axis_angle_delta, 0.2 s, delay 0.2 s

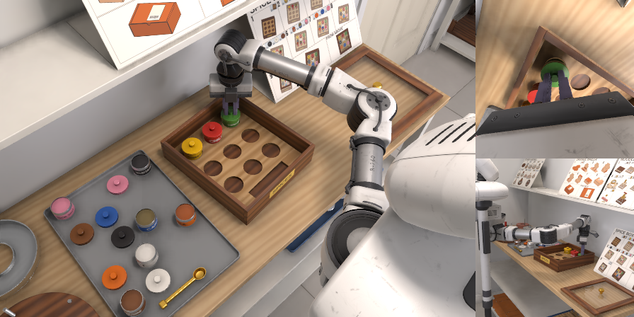R 763 -225 67, 0 1 -100, -71 -71 -1, 14. Base. Camera 205 351 967, 39 -42 -82, -73 -68 1

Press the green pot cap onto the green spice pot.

position: -0.1 0.1 0.3; gripper: 0.0
base: 0.0 0.0 0.0
